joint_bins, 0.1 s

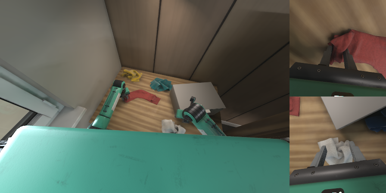R joints -4 35 -28 137 18 -103 51, 364 -232 961, 25 -4 -97, -14 -99 0, 60. L joints 17 7 -14 82 13 -94 39, 575 210 815, 3 -4 -100, 44 -90 5, 31. Torso joints 815. Base. Head 3 58. Camera 122 3 1591, 53 3 -85, 5 -100 0

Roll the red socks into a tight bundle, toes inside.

128 128 128 128 128 128 128 140 128 128 128 128 128 128 128 53 128 128 128 128 128 128
